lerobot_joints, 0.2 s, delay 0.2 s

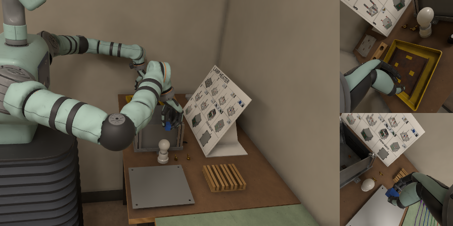R joints 72 47 -52 102 101 -115 102, 502 -122 202, -26 0 -97, 97 0 -26, 12, tips 13 28 104, 19 52 105, 6 52 105. L joints 36 75 -34 82 105 -86 26, 463 470 84, -40 7 -91, -90 16 41, 15, tips 13 -25 104, 18 -52 105, 3 -53 105. Torso joints 302. Base. Camera 298 -986 708, 21 86 -46, 98 -19 8
{"right_j1.pos": 71.9, "right_j2.pos": 47.0, "right_j3.pos": -52.4, "right_j4.pos": 102.4, "right_j5.pos": 100.6, "right_j6.pos": -114.7, "right_j7.pos": 101.5, "right_grip.pos": 15, "right_thumb_x.pos": 12.9, "right_thumb_y.pos": 27.5, "right_thumb_z.pos": 104.2, "right_index_x.pos": 19.4, "right_index_y.pos": 52.1, "right_index_z.pos": 104.9, "right_middle_x.pos": 5.6, "right_middle_y.pos": 52.4, "right_middle_z.pos": 104.7, "left_j1.pos": 35.9, "left_j2.pos": 74.5, "left_j3.pos": -33.9, "left_j4.pos": 82.0, "left_j5.pos": 104.8, "left_j6.pos": -86.2, "left_j7.pos": 25.8, "left_grip.pos": 19, "left_thumb_x.pos": 12.7, "left_thumb_y.pos": -24.6, "left_thumb_z.pos": 104.5, "left_index_x.pos": 17.7, "left_index_y.pos": -52.5, "left_index_z.pos": 105.3, "left_middle_x.pos": 3.5, "left_middle_y.pos": -52.9, "left_middle_z.pos": 105.1, "t1.pos": 302.2, "forward.pos": 0.0, "left.pos": 0.0, "turn_left.pos": 0.0}

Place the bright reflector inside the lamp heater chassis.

{"right_j1.pos": 71.9, "right_j2.pos": 47.0, "right_j3.pos": -52.4, "right_j4.pos": 102.4, "right_j5.pos": 100.6, "right_j6.pos": -114.7, "right_j7.pos": 101.6, "right_grip.pos": 0, "right_thumb_x.pos": 15.6, "right_thumb_y.pos": 46.5, "right_thumb_z.pos": 97.2, "right_index_x.pos": 18.1, "right_index_y.pos": 41.8, "right_index_z.pos": 101.3, "right_middle_x.pos": 4.8, "right_middle_y.pos": 43.8, "right_middle_z.pos": 100.9, "left_j1.pos": 42.4, "left_j2.pos": 71.6, "left_j3.pos": -32.9, "left_j4.pos": 74.0, "left_j5.pos": 110.6, "left_j6.pos": -94.1, "left_j7.pos": 7.7, "left_grip.pos": 20, "left_thumb_x.pos": 12.8, "left_thumb_y.pos": -24.4, "left_thumb_z.pos": 104.6, "left_index_x.pos": 17.7, "left_index_y.pos": -52.7, "left_index_z.pos": 105.3, "left_middle_x.pos": 3.4, "left_middle_y.pos": -53.1, "left_middle_z.pos": 105.2, "t1.pos": 302.2, "forward.pos": 0.0, "left.pos": 0.0, "turn_left.pos": 0.0}
